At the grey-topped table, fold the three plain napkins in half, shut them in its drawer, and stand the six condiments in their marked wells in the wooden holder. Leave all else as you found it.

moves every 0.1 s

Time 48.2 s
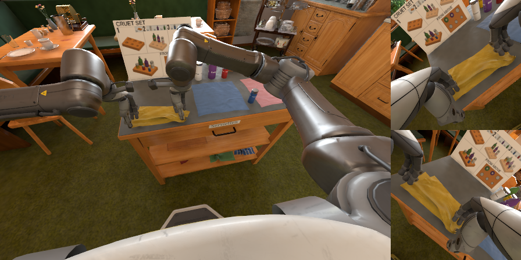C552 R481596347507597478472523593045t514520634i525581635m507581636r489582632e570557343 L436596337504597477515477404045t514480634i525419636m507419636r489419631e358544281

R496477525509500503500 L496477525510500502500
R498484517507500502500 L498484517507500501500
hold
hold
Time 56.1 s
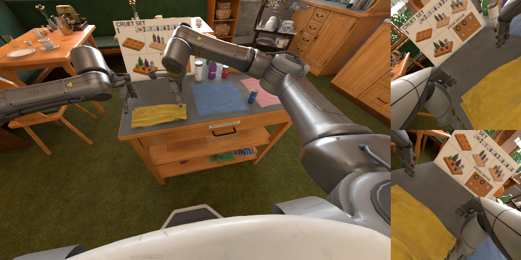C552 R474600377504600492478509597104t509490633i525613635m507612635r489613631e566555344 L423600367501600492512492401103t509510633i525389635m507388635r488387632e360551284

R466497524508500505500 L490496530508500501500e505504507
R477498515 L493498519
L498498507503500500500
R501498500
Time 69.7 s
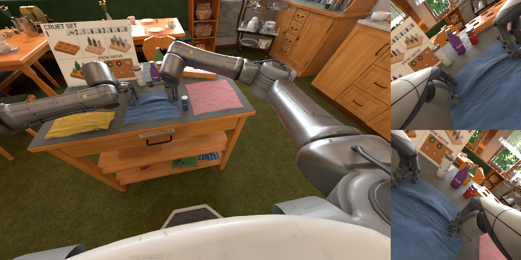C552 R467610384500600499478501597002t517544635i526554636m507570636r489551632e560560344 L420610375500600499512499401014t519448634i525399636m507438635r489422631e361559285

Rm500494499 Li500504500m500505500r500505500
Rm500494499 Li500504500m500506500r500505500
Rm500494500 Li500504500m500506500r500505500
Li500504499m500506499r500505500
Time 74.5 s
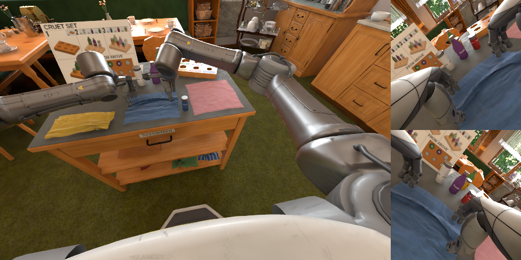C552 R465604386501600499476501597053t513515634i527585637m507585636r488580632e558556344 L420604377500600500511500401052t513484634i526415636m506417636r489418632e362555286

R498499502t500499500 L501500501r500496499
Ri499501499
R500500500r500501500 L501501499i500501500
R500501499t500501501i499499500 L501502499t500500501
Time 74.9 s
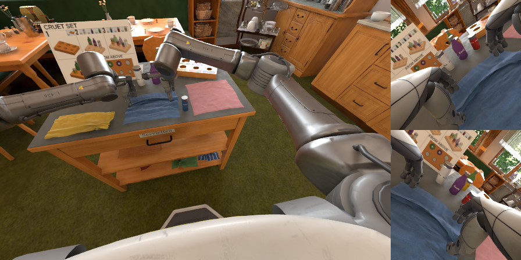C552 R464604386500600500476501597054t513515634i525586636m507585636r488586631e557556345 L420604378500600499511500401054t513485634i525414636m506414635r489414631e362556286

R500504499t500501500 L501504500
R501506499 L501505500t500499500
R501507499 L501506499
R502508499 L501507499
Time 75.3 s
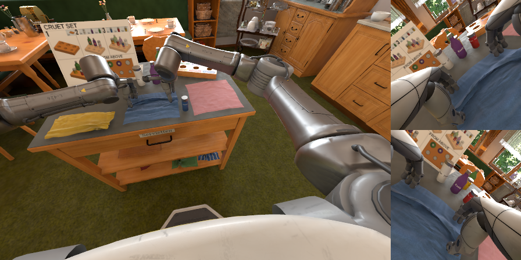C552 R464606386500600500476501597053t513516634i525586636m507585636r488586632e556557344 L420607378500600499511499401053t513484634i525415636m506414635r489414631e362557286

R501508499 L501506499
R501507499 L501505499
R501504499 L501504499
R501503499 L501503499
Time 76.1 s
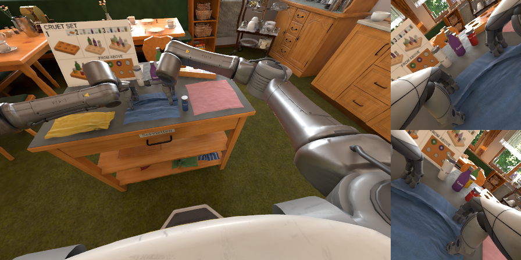C552 R464610387500600500476500597053t513516634i524586636m507585635r488586632e556559344 L420610378500600500511500401053t513484634i525415636m506414635r489414631e362560286

hold
L501501500500500500500i499500500
Ri501500499m499501500
L501501499
hold
R502501499 Li500499499
R502501499500500500500t500501500i500499500m500500501r500498500 Lt500499500i500501499m500501500r500501500
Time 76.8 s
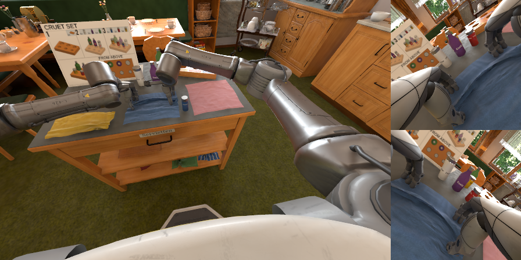C552 R464610387500600500476500597053t513516634i525585635m506585635r488586632e556560344 L420611378500600500511500401053t513484634i525415635m506414635r489414631e362560286

Rt501505500i499496500m500496500r500495500 Lt501495500i500505500m500505500r500505500
Rr500495500 L501501499500500500500
Ri500496500m500495500r500495500 Lr500505500
Rt501505500i500496500m500495500r500495500 Lt501496500i500504500m501500500r500505500
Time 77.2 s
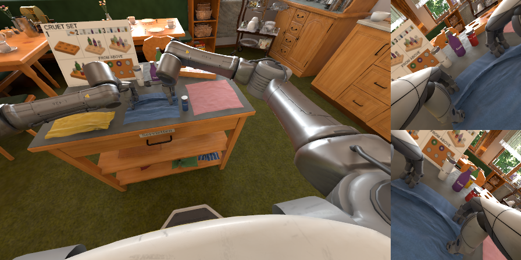C552 R464610387500600500476500597048t513518634i525581635m506583635r489581632e557560344 L420611378500600501511501401046t514480634i525419635m506416635r489419631e362560286

Rm500495500r500495500 Li500505500m500499500r500505500
Rt501504500i500497501r500495500 Lr500505500
Rt501505500i500497501m500495500r500494500 Lt501496500i500505500r500505500
Ri500496500m500495500r500494500 Lt501496500i500506500r500505500
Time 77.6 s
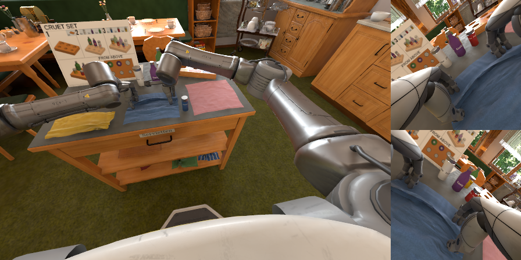C552 R464610387500600500476500597041t514522634i525578636m506578635r489574632e557560344 L420610378500600501511501401043t514477634i525421636m506416635r489426631e362560286

Rt501505500i500494500m500495500r500494500 Lr500505500
Rt501504500i500494500m500495500r500494500 Lt501496500i500501499r500505500
R501502498500500500500t501505500i500498500m500495500r500494500 Lt501496500r500505500
R501502498t501505500i500499499m500495500r500494500 Lr500505500
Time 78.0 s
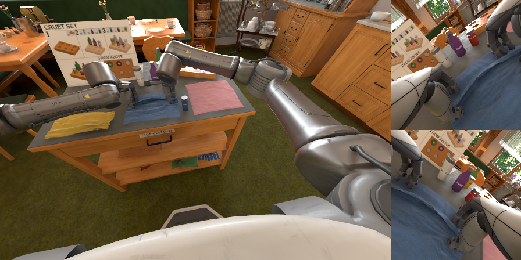C552 R464610387500600501476499597032t515526634i525577636m506573635r489566632e557560344 L420611378500600501511501401038t515473634i525422635m506415635r489432631e362560286

Rt501505500m500495500r500494500 Lt501497500r500505500
Rt501505500m500494500r500494500 Lt501496500i500499500r500505500
Rt501506500m500494500r500494500 Lr500505500
Rt501507499m500494499r500494500 Lt501496500r500505500
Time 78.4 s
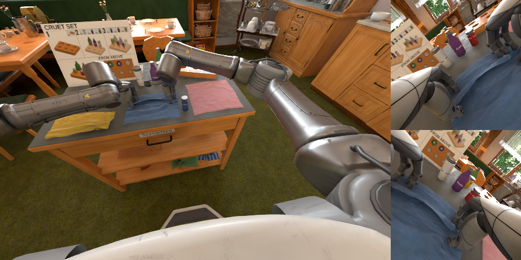C552 R464610387500600501476499597027t515528635i525576635m506568636r489558632e557560345 L420611378500600500511500401037t515472634i525422635m506415635r489439631e362560286

Rt501508499m500494499r500494500 Lt501495500i500499500r500505500
Rt501503499m500494499r500495499 Lr500505500
Rm500495500 Lt501494500r500505500
Rm500495500 Lt501493499i500499500r500505500
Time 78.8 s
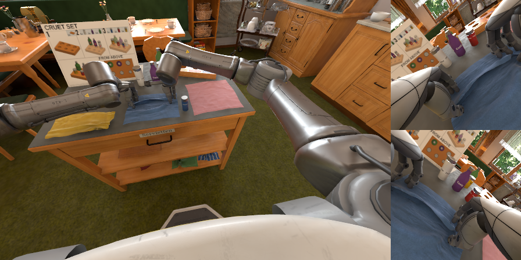C552 R464610387500600500476500597023t515529635i525576635m506561635r489552631e557560345 L420610378500600500511500401036t515471635i525421635m506415635r489445632e362560286

Rm500495500 Lt501492499
Rm500495500 Lt501491499
Rt500505499i500499500m500499499r500511500
Rt502516496i499492499m500497498r500510500 Lt502491499
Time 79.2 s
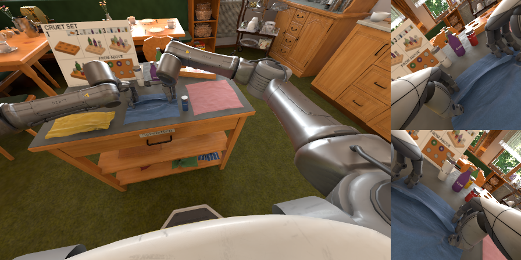C552 R464610387500600501476499597019t515531634i525576635m506557635r489554631e557560345 L420610378500600500511500401035t515470636i525420635m506415635r489448632e362560286

Rt503527491i499486496m499494496 Lt502490499
Rt503529488i498484495m499492496 Lt502490499
Rt501520492m500492497r500499500 Lt502489498
Rt501515493 Lt502489498
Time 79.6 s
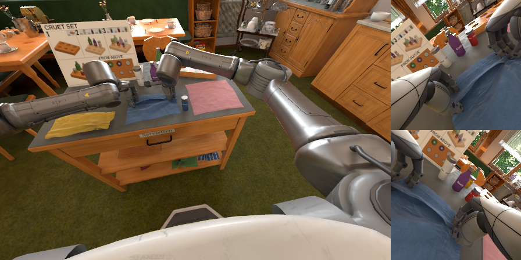C552 R464611387500600501476499597000t519548630i523564632m506556634r489561631e557560345 L420610378500600500511500401032t516466636i525420635m506415635r489448632e362560286

Rt501516493i500493498m500491497r500498500
Rt501516493i500491498m499490496r500498500
Rt501517493r500498500 Lt501492499
Rt501518492i499490497m499489496r500497500
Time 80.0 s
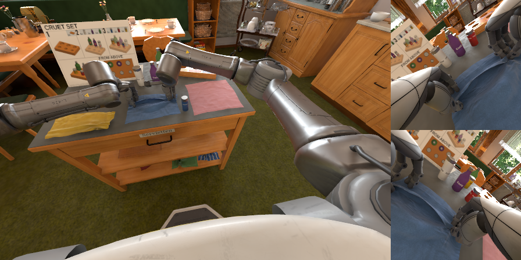C552 R464610387500600501476499597000t519549630i524563633m507556635r489559631e557560345 L420610378500600500511500401028t516462636i525420635m506415635r489448632e362560286

Rt501518492 Lt501492499
Rt501519491i499490496m499488495r500498500 Lt502490499
Rt501519491i499489496m499488495r500498500
Rt501520491 Lt502489498r500495501
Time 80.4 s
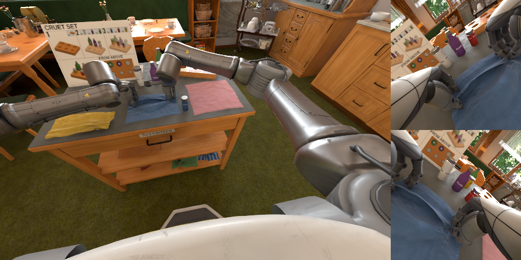C552 R464610387500600501476499597000t518548631i525563633m507555636r489556631e556560345 L420610378500600500511500401026t517460637i525420635m506415635r489448632e362560286

R501502499t502520490 Lt503480493i500507499m500505499r500475500
Rt502520490i498489496m498487494r500499500 L500502500t504470487i499514497m500508498
Rt502521490 Lt504469484i499517496m500510498r500484499
R501501499t502521490 L501499499t501481490
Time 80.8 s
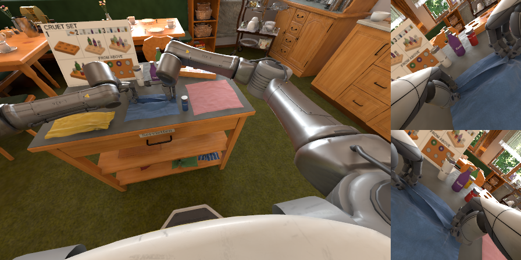C552 R464610387500600501476499597000t518548631i524562634m508555636r489555631e557559344 L420611378500600500511500401000t520441630i525426634m506424633r489424631e362560286

Rt502521490r500499500 Lt501482490
Rt502521490 Lt501482491i498513497m500502500r500501500
Rt502521490i498489496 Lt501482491i498514497
Rt502521490 Lt501482491r500502500
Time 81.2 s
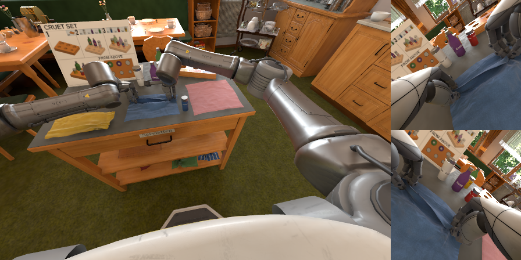C552 R464610387500600501476499597000t518548631i524562634m508555636r489554631e557559344 L421611378500600500511500401000t521439630i525425635m506427633r489425631e362560286

Rt502522490 Lt501482490i498516496m500502500r500502500
Rt502522490i499488495 Lt501481490
Rt502522490 Lt501481490r500501500
Rt502522489r500499500 Lt501481490r500501500
Rt502522489 Lt501481490i498518495m500501499
Rt502522489 Lt501482490
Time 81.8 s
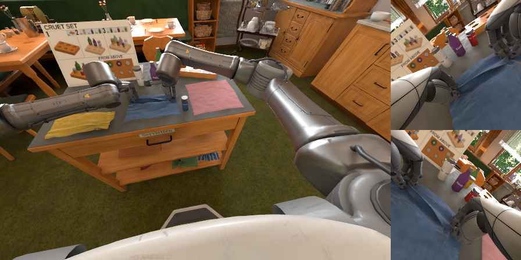C552 R464610387500600501476499597000t518548631i525562634m508555637r489553631e557559344 L420610378500600500511500401000t521438630i525424635m506429633r489427631e362560286

Rt502522489 Lt501482489
Rt502522489 Lt501482490m500501500
Rt502522489 Lt501482490
Rt502522489 Lt501482490
Rt502522489 Lt501482490
Rt502522489 Lt501482490
Rt502522489 Lt501482490
Rt502522489 Lt501482490
Rt502522489 Lt501482490
Rt502522489 Lt501482490
Rt502522489 Lt501482490
R501500499t502522489 L500498500t501482490
R501499499t502522489 L500497500t501482490
R501496499t502522489 L501495500t501482490
R501493499499500500500t502522489 L501492499t501482490
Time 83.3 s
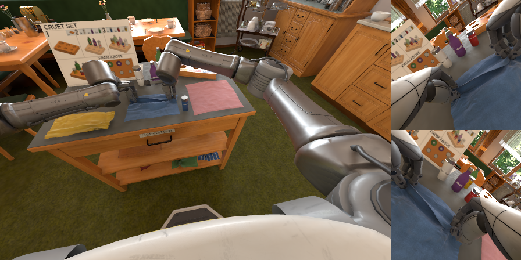C552 R464609386500600500476500597000t518549631i525562634m509555637r489553631e557559344 L421609378500600500511500401000t521438630i525424635m506429633r489427631e362560286

R500488500t502522489 L501488499t501482490
R500485500t502522489e498497500 L501485499t501482490e500489502
R500481500t502522489 L500481500t501482490
R500478501t502522489 L500477500t501482490
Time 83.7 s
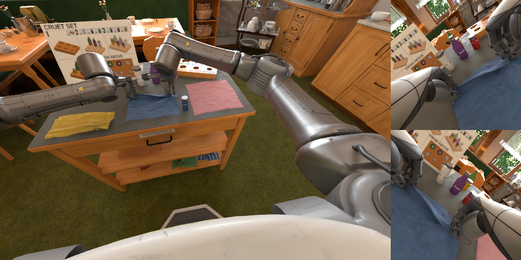C552 R464603387500600500476500597000t518549631i525562634m509555637r489553631e556557344 L420603378500600500511500401000t521438630i525424635m506429633r489427631e362556286

R500475502t502522489 L500475500t501482490
R500474502t502522489 L500474501t501482490
R500475503t502522489 L499474501t501482490
R499476503t502522489 L499475502t501482490
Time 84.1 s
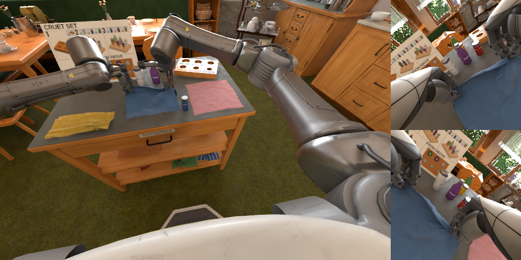C552 R463593388500600500476500597000t518549631i525562634m509555637r489553631e555551345 L420593378500600500511500401000t521438630i525424635m506429633r489427631e362550286

R499478503t502522489 L499477502t501482490
R499479503t502522489 L500479502t501482490
R500480504t502522489 L500480502t501482490
R500480505t502522489 L500480502t501482490
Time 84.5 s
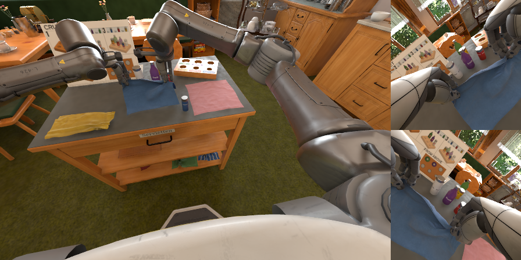C552 R463585390500600500476500597000t518549631i525562634m509555637r489553631e554546345 L419585380500600500511500401000t521438630i525424635m506429633r489427631e363546287

R500480505t502522489 L500480503t501482490
R500481505t502522489e493494500 L500481503t501482490
R499482506t502522489e494496499 L500481504t501482490
R499482507t502522489 L500481505t501482490
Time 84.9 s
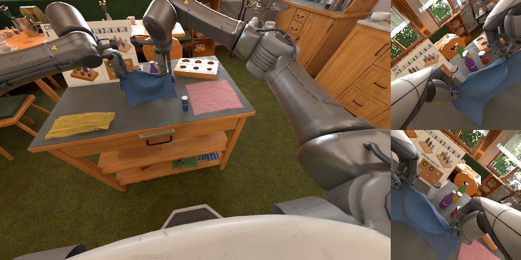C552 R462578393500600499476501597000t518549631i525562634m509555637r489553631e552542345 L418578381500600500511500401000t521438630i525424635m506429633r489427631e364542288

R499482507t502522489 L499482505t501482490
R500483507t502522489 L499483504t501482490
R500489504501500501500t502522489 L500489502t501482490
Rt502522489 Lt501482490
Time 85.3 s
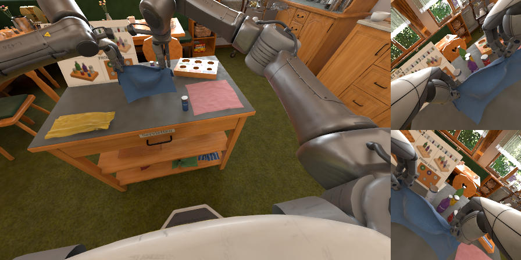C552 R461572395500600500476500597000t518549631i525562634m509555637r489553631e550539344 L418572383500600500511500401000t521438630i525424635m506429633r489427631e365540289

Rt502522489 Lt501482490
Rt502522489 Lt501482490
R502499499t502522489 Lt501482490
Rt502522489 Lt501482490
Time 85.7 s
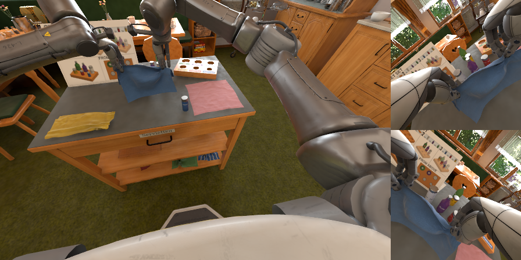C552 R462572395500600500476500597000t518549631i525562634m509555637r489553631e550539344 L418572383500600500511500401000t521438630i525424635m506429633r489427631e365540289

Rt502522489 Lt501482490
Rt502522489 Lt501482490
R501496501t502522489 L501496501t501482490
R500490506t502522489 L500490504t501482490
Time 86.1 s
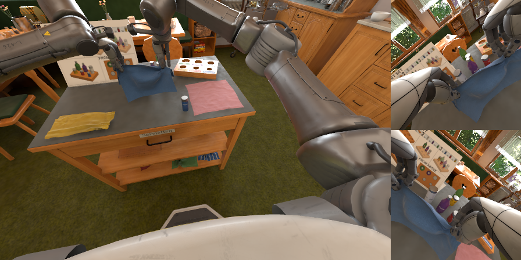C552 R461571396500600500476500597000t518549631i525562634m509555637r489553631e550539344 L418572384500600500511500401000t521438630i525424635m506429633r489427631e365539289

R500487509t502522489 L500487505t501482490
R500489508500500500500t502522489 L500489504t501482490e506493506
R501494503t502522489 L501494501t501482490
R502499498t502522489 L501498497t501482490
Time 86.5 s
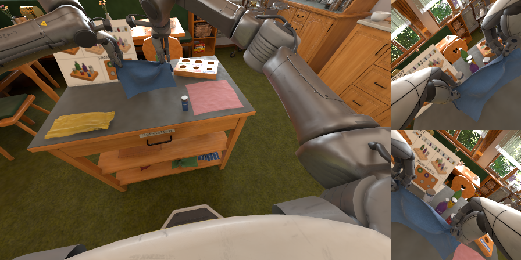C552 R461568399500600500476500597000t518549631i525562634m509555637r489553631e548536344 L418568385500600500511500401000t521438630i525424635m506429633r489427631e366537290

R503504493t502522489 L502504492t501482490
R503508489t502522489 L503508489t501482490
R503511487t502522489 L503510487t501482490
R503512486t502522489 L504512486t501482490
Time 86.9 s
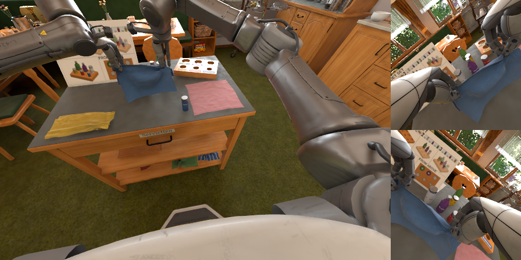C552 R462572395500600500476500597000t518549631i525562634m509555637r489553631e550538344 L418572381500600501511501401000t521438630i525424635m506429633r489427631e364538288

R504513485t502522489 L504514485t501482490
R504514485t502522489 L504515485499500500500t501482490
R504516484t502522489 L503515484t501482490
R504518483t502522489 L504517483t501482490
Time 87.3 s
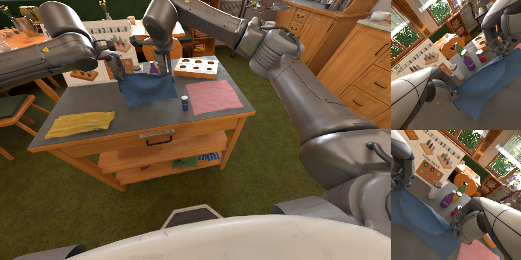C552 R463579389500600500476500597000t518549631i525562634m509555637r489553631e554541345 L419578375500600500511500401000t521438630i525424635m506429633r489427631e361541285

R504519483t502522489 L504518483t501482490
R504518483t502522489e504515501 L504519483t501482490
R504518483t502522489 L504518483t501482490
R504517482499500500500t502522489 L504517483t501482490
